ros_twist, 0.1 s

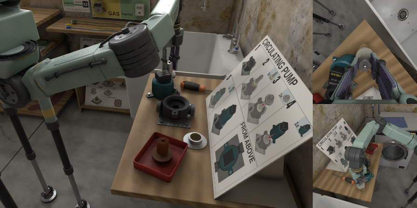R 511 424 86, 0 0 -100, 46 89 0, 30. Base. Camera 790 -364 511, -31 74 -60, 92 40 2

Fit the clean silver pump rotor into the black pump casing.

twist: {linear: {x: 0.177, y: -0.054, z: 0.054}, angular: {x: 0.01, y: -0.01, z: 0.88}}
gripper: {position: 0.019}
cmd_vel: {linear: {x: 0.000, y: 0.000}, angular: {z: 0.00}}
